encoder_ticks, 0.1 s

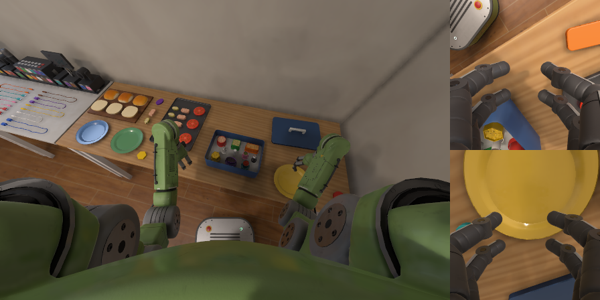R joints 34 -4 24 90 124 144 36, 394 -409 84, 0 1 -100, 60 80 1, 50, tips 19 -33 147, 18 33 147, -18 33 147, -18 -33 147. L joints 3 -19 46 87 117 151 -22, 429 217 123, 0 0 -100, 72 69 0, 34, tips 19 25 147, 18 -25 146, -18 -25 147, -18 25 146. Torso joints 751. Base. Head 0 60. Camera 99 0 820, 49 0 -87, 0 -100 0
2440,2003,2324,3072,3457,3683,2454,50,19,-33,147,18,33,147,-18,33,147,-18,-33,147,2085,1835,2568,3037,3384,3766,1794,34,19,25,147,18,-25,146,-18,-25,147,-18,25,146,751,0,0,2048,2049,2734

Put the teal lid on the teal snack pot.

2523,2059,2288,3024,3498,3621,2450,49,19,-32,147,18,33,147,-18,33,147,-18,-33,147,2085,1835,2568,3037,3383,3766,1794,34,19,24,147,18,-25,146,-18,-25,147,-18,25,146,751,0,0,2048,2049,2734
